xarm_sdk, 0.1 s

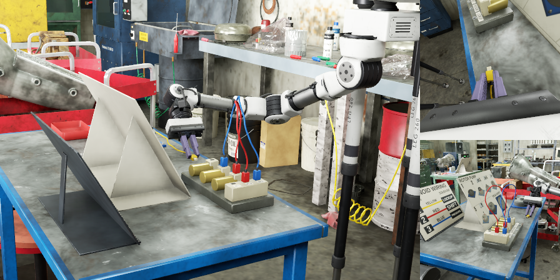R 694 -178 17, 1 76 -65, 100 -2 0, 15. Base. Camera 1314 1380 527, -38 -88 -27, -92 39 3
arm.set_servo_cartesian([693.7, -178.3, 16.6, -179.9, -49.5, 89.0])
arm.set_gripper_position(116)
base.move(0.0, 0.0, 0.0)

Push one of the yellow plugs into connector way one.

arm.set_servo_cartesian([693.7, -178.3, 19.6, -179.8, -49.5, 89.0])
arm.set_gripper_position(61)
base.move(0.0, -0.2, 0.0)
